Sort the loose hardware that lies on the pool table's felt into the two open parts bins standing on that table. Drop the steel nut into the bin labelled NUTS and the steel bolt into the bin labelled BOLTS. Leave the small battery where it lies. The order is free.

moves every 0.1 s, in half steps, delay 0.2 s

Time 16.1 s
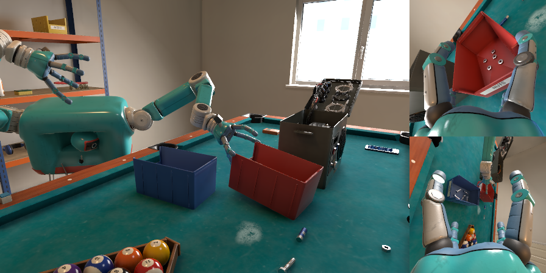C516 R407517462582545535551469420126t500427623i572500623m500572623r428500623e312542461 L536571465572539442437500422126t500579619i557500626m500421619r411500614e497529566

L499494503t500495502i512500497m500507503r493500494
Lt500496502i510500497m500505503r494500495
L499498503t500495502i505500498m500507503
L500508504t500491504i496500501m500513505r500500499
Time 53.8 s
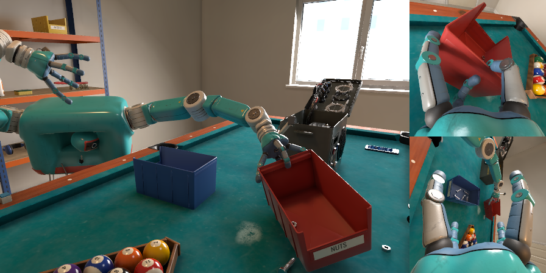C516 R407518462582546535551469420126t500427623i572500623m500572623r428500623e312542461 L558574421525544414476416451002t500512611i578500620m500496602r416500617e495547520

hold
hold
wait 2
L499490503
hold
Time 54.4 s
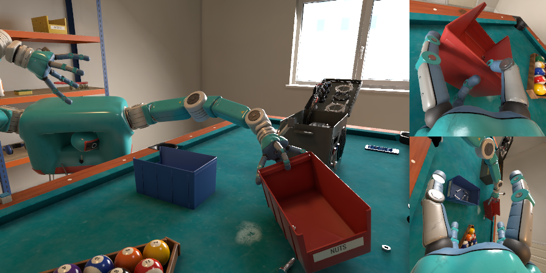C516 R407517462582546535551469420126t500427623i572500623m500572623r428500623e312542461 L559574421525543413476416451002t500512611i578500620m500496602r416500617e495547520

hold
hold
L496502500495502498500
L491508496492506498500
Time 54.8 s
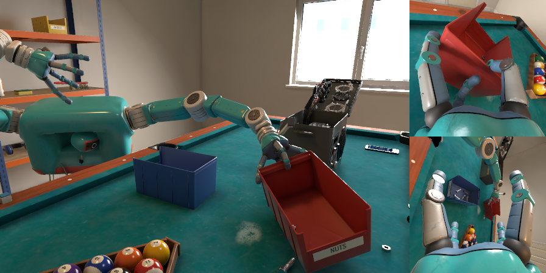C516 R407518462582546535551469420126t500427623i572500623m500572623r428500623e312542461 L559574421525543413476416451002t500512611i578500620m500496602r416500617e495547520

L488510495490508499500
L489508497489510501500
L489508497490510503500
L490508494490510503500
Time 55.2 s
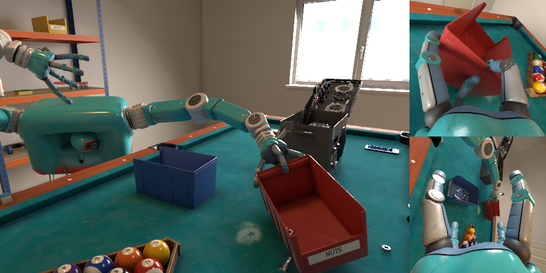C516 R407518462582545535551469420126t500427623i572500623m500572623r428500623e312542461 L556577420520539410473414456002t500512611i578500620m500496602r416500617e497550521

L488506495490510503500
L488504500493510504500
L487500505495512503500
L485498506496512502500
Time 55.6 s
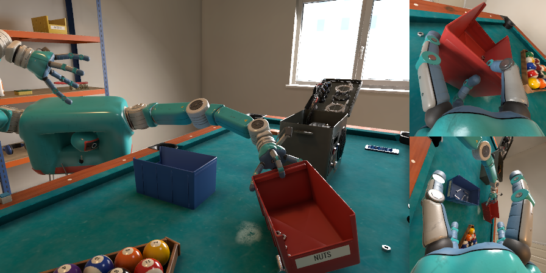C516 R407518462582546535551469420126t500427623i572500623m500572623r428500623e312542461 L554579418513536407472412462002t500512611i578500620m500496602r416500617e497555520

L484496509496512502500
L485494510496512502500
L482496510497514504500
L482496510498512505500
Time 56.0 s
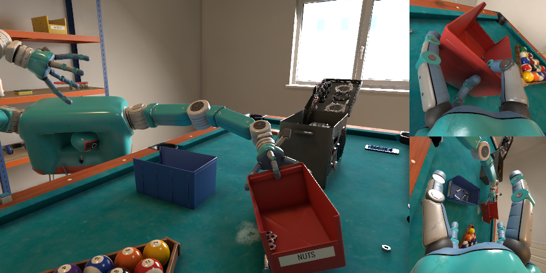C516 R407517462582546535551469420126t500427623i572500623m500572623r428500623e312542461 L551580420504535406470411465002t500512611i578500620m500496602r416500617e498556521

L482496510498512505500
L483494511497510504500
L483496511497510504500
L487494509497508504500
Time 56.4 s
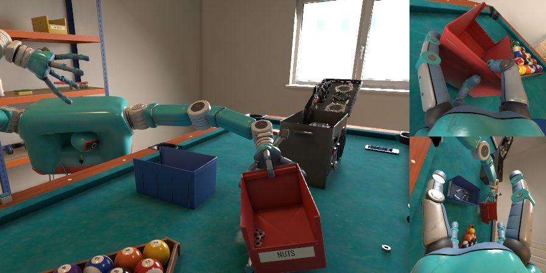C516 R407518462582545535551469420126t500427623i572500623m500572623r428500623e312542461 L547580421495536407470410467002t500512611i578500620m500496602r416500617e498556522

L488496507497508504500
L491496505497506504500
hold
hold
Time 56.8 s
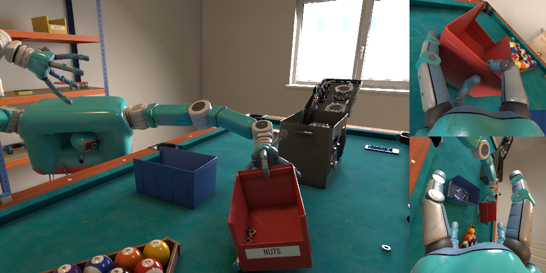C516 R407518462582545535551469420126t500427623i572500623m500572623r428500623e312542461 L545581422489535407471410469002t500512611i578500620m500496602r416500617e499556522

L492492502496504497500
L487490500496508493500
L484490500494512489500
L482490501493512490500
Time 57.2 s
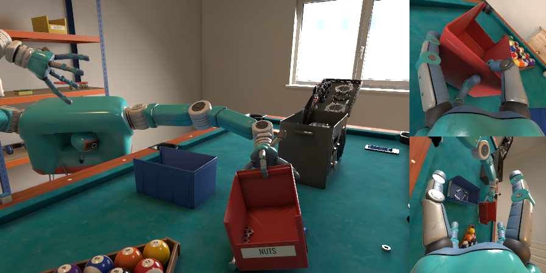C516 R407517462582546535551469420126t500427623i572500623m500572623r428500623e312542461 L543580422487535407468410470002t500512611i578500620m500496602r416500617e499556523

L482492501493512490500
L483490502493512490500
L483490502493514490500
L485492506493516490500
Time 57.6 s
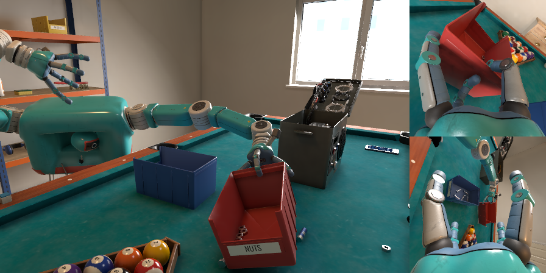C516 R407517462582545535551469420126t500427623i572500623m500572623r428500623e312542461 L540579422482533408458412476002t500512611i578500620m500496602r416500617e499556523

L484492509494514494500
L482492510496514497500
L483492511497514499500
L483494511497512499500
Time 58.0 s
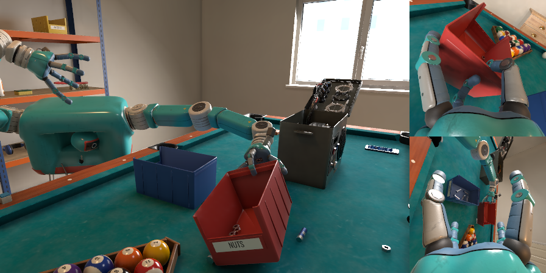C516 R407517462582545535551469420126t500427623i572500623m500572623r428500623e312542461 L536579423473533410451414484002t500512611i578500620m500496602r416500617e499557522

L486494512497510499500
L491492512498508501500
hold
L496496502496502502500
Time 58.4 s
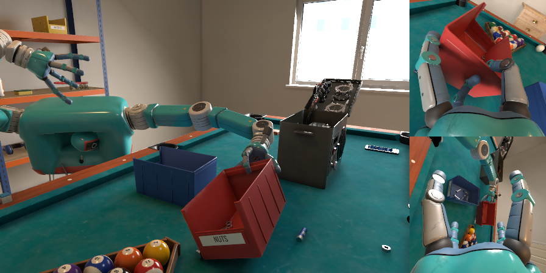C516 R407517462582545535551469420126t500427623i572500623m500572623r428500623e312542461 L533579425467533412450415487002t500512611i578500620m500496602r416500617e499557522

hold
hold
hold
L495494507497506499500
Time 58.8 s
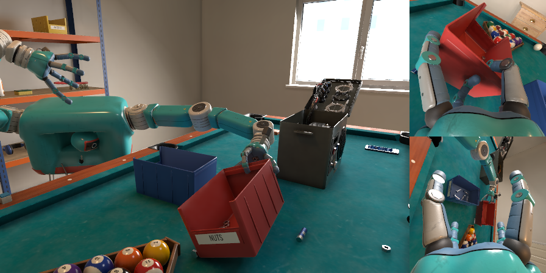C516 R407517462582545535551469420126t500427623i572500623m500572623r428500623e312542461 L533579425466533412450414488002t500512611i578500620m500496602r416500617e499558522

L490494515496510497500
L484494520495514498500
L484494525496516502500
L485496522500514504500
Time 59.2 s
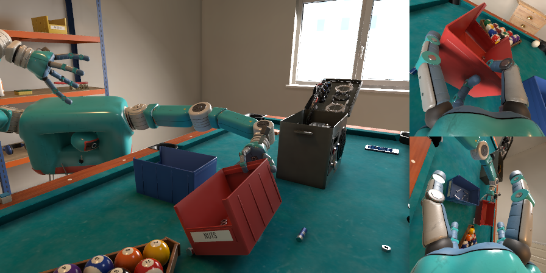C516 R407517462582545535551469420126t500427623i572500623m500572623r428500623e312542461 L531579427461532414448415492002t500512611i578500620m500496602r416500617e499558523

L490496519505508509500
L493498517507504512500
L493498517508502514500
L494500515508500514500
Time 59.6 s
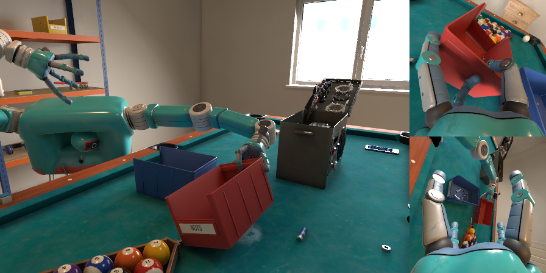C516 R407517462582545535551469420126t500427623i572500623m500572623r428500623e312542461 L529579431454534418452413492002t500512611i578500620m500496602r416500617e499558523

L494500515508500514500
L494502515508500514500
L494502515509500516500
L494502515509500516500
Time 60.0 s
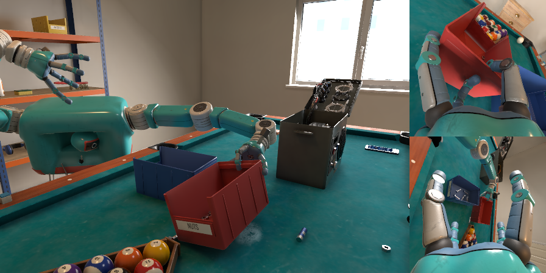C516 R407517462582545535551469420126t500427623i572500623m500572623r428500623e312542461 L527581434450535421460409485002t500512611i578500620m500496602r416500617e500558524

L494502515509500516500
L494502515508500514500
L495502512507500512500
L496502509506500511500
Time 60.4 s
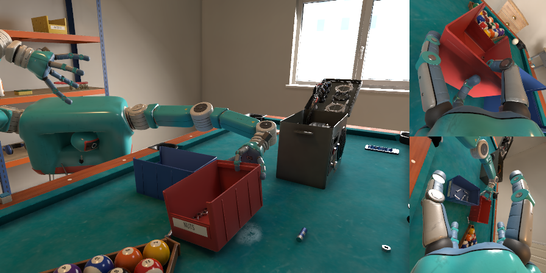C516 R407518462582545535551469420126t500427623i572500623m500572623r428500623e312542461 L526582436447536423470407477002t500512611i578500620m500496602r416500617e500558525

L497502506506500511500
L497500506505500509500
L498498505501500506500
hold
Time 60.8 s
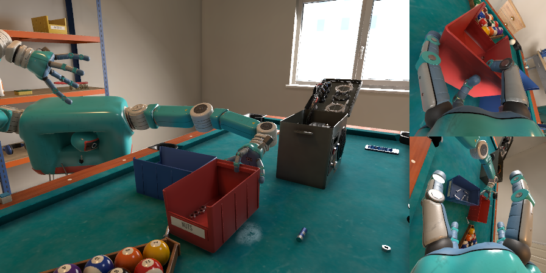C516 R407518462582545535551469420126t500427623i572500623m500572623r428500623e312542461 L526584438445537425476407472002t500512611i578500620m500496602r416500617e500559524

L499494503499500503500
hold
hold
hold
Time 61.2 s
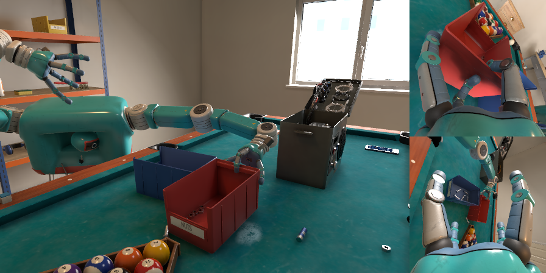C516 R407517462582545535551469420126t500427623i572500623m500572623r428500623e312542461 L526584438445537425477407471002t500512611i578500620m500496602r416500617e500560524

hold
L497494504
Le503504510
L499494503e502512508
Le502518504
hold
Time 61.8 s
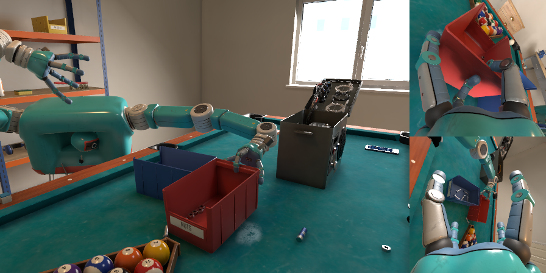C516 R407517462582545535551469420126t500427623i572500623m500572623r428500623e312542461 L526584438445537425477407471002t500512611i578500620m500496602r416500617e500560525

Le500514504
hold
Le500516504
hold
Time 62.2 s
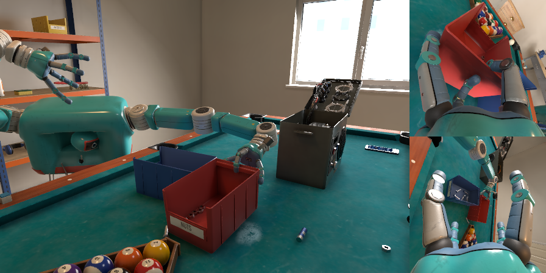C516 R407517462582545535551469420126t500427623i572500623m500572623r428500623e312542461 L526584438445537425477407471002t500512611i578500620m500496602r416500617e501563526

Le499518503
hold
L501492502e498516501
L505478502496496500500e503508505
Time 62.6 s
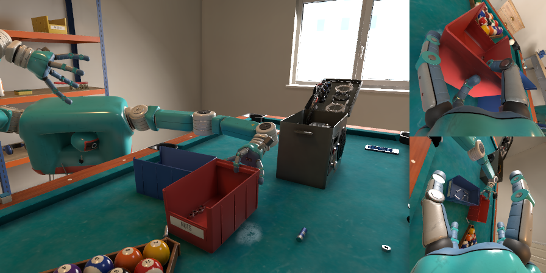C516 R407518462582546535551469420126t500427623i572500623m500572623r428500623e312542461 L526584438445537425478407471002t500512611i578500620m500496602r416500617e501566526

L513468502496490500500
L517460502496486500500
L518468499497486499500
L517472493496484497500
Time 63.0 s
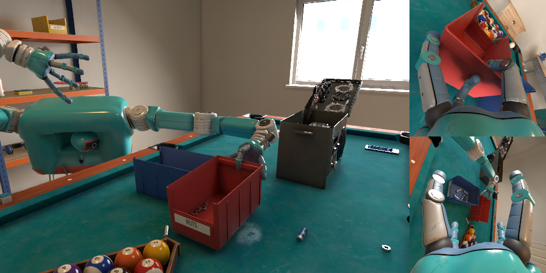C516 R407517462582545535551469420126t500427623i572500623m500572623r428500623e312542461 L528579438450536422478407471002t500512611i578500620m500496602r416500617e502565529

L513474495495480496500
L513476495495476496500
L517476493494476494500
L519478489494476494500
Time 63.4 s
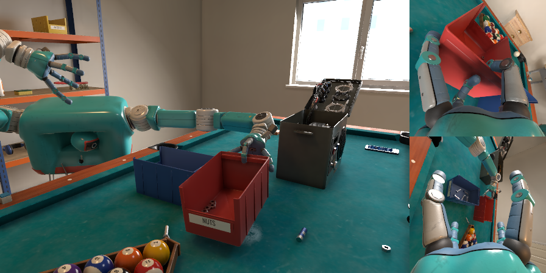C516 R407517462582546535551469420126t500427623i572500623m500572623r428500623e312542461 L532575436463537415479407468002t500512611i578500620m500496602r416500617e505562536

L519478489494474494500
L522480490493472492500
L523482492495472491500
L526484493496474493500
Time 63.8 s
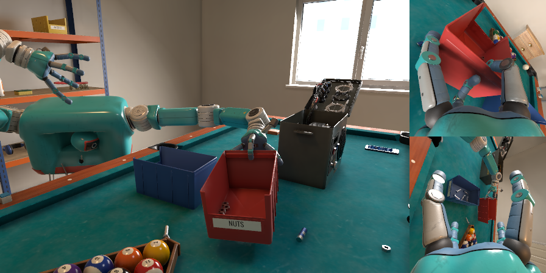C516 R407517462582545535551469420126t500427623i572500623m500572623r428500623e312542461 L537571433482537409480408467002t500512611i578500620m500496602r416500617e506559541

L527484492496474493500
L528484494496472493500
L529486495499472494500
L530486497499474494500
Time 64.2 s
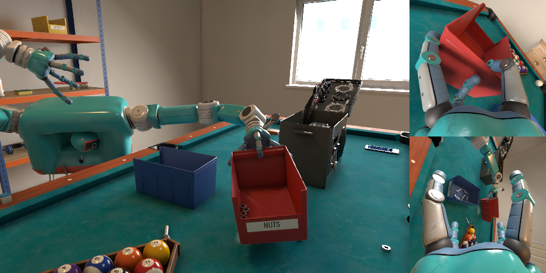C516 R407518462582545535551469420126t500427623i572500623m500572623r428500623e312542461 L544570431503537407482409463002t500512611i578500620m500496602r416500617e506556543

L532488496499474494500
L533490498499472494500
L531492499498472492500
L531492499498472492500
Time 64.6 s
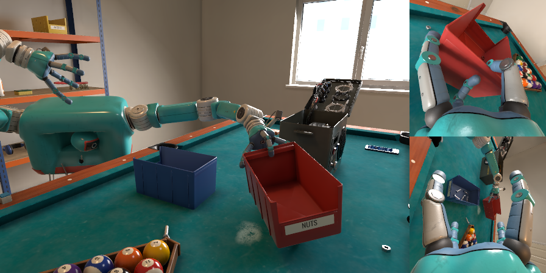C516 R407518462582546535551469420126t500427623i572500623m500572623r428500623e312542461 L551568430523538410485410459002t500512611i578500620m500496602r416500617e505553542

L532494501499472494500
L533496502499472494500
L533496502498474492500
L536496503498474492500
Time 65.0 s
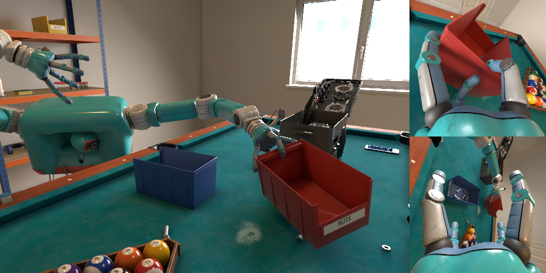C516 R407517462582546535551469420126t500427623i572500623m500572623r428500623e312542461 L559568430543537418490411455002t500512611i578500620m500496602r416500617e504550539

L539498504501472493500
L541500505502472492500
L541500508502474492500
L539502508502476492500
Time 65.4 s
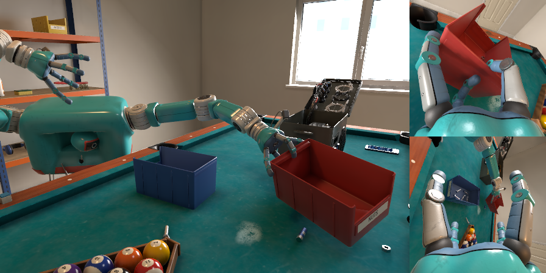C516 R407518462582546535551469420126t500427623i572500623m500572623r428500623e312542461 L567569431560536429495413452002t500512611i578500620m500496602r416500617e503551534

L534502509502478492500
L529502507502480492500
L526502506501484493500
L521500505500486496500
